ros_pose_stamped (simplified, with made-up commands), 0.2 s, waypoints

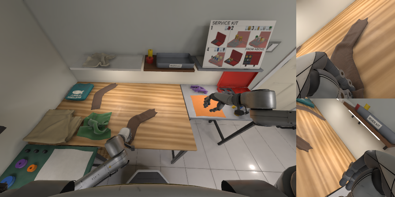R 495 -378 242, 8 5 -100, 86 50 9, 20, tips 16 32 134, 25 68 135, 6 69 136, -11 70 131. L 389 136 21, 0 0 -100, -100 9 0, 0, tips 18 -44 134, 26 -54 136, 6 -53 136, -11 -52 132. Base. Head 0 48. Camera 132 -2 737, 67 0 -75, 0 -100 0
right_pose: {position: {x: 0.4953, y: -0.3783, z: 0.2423}, orientation: {x: 0.496, y: 0.867, z: 0.039, w: 0.022}}
right_gripper: {position: 0.0201}
right_thumb: {thumb_x: 0.0156, thumb_y: 0.0324, thumb_z: 0.1344}
right_index: {index_x: 0.0245, index_y: 0.0682, index_z: 0.1348}
right_middle: {middle_x: 0.0064, middle_y: 0.0692, middle_z: 0.1355}
right_ring: {ring_x: -0.0114, ring_y: 0.0697, ring_z: 0.1310}
left_pose: {position: {x: 0.3888, y: 0.1365, z: 0.0205}, orientation: {x: 0.675, y: -0.738, z: -0.002, w: 0.001}}
left_gripper: {position: 0.0000}
left_thumb: {thumb_x: 0.0175, thumb_y: -0.0442, thumb_z: 0.1339}
left_index: {index_x: 0.0262, index_y: -0.0544, index_z: 0.1359}
left_middle: {middle_x: 0.0058, middle_y: -0.0526, middle_z: 0.1362}
left_ring: {ring_x: -0.0111, ring_y: -0.0519, ring_z: 0.1317}
base: {forward: 0.0000, left: 0.0000, turn_left: 0.000}
head: {pan: -0.002, tilt: 0.839}

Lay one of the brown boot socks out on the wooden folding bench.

right_pose: {position: {x: 0.4953, y: -0.3784, z: 0.2422}, orientation: {x: 0.496, y: 0.867, z: 0.039, w: 0.022}}
right_gripper: {position: 0.0200}
right_thumb: {thumb_x: 0.0154, thumb_y: 0.0320, thumb_z: 0.1346}
right_middle: {middle_x: 0.0061, middle_y: 0.0700, middle_z: 0.1353}
left_pose: {position: {x: 0.3859, y: 0.1367, z: 0.0200}, orientation: {x: 0.675, y: -0.738, z: -0.002, w: 0.001}}
left_gripper: {position: 0.0031}
left_thumb: {thumb_x: 0.0155, thumb_y: -0.0354, thumb_z: 0.1323}
left_index: {index_x: 0.0252, index_y: -0.0681, index_z: 0.1350}
left_middle: {middle_x: 0.0068, middle_y: -0.0699, middle_z: 0.1356}
left_ring: {ring_x: -0.0111, ring_y: -0.0714, ring_z: 0.1323}
base: {forward: 0.0000, left: -0.0001, turn_left: 0.000}
